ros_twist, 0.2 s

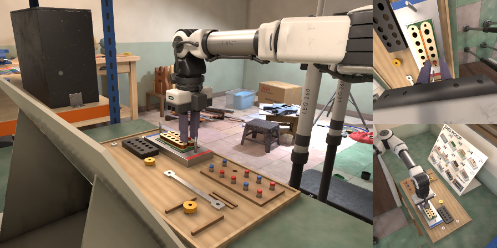R 596 -223 58, 0 0 -100, -100 1 0, 22. Camera 1039 275 316, -62 -71 -32, -76 65 1

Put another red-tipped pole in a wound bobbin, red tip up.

twist: {linear: {x: 0.000, y: 0.000, z: 0.000}, angular: {x: 0.00, y: 0.00, z: 0.00}}
gripper: {position: 0.023}
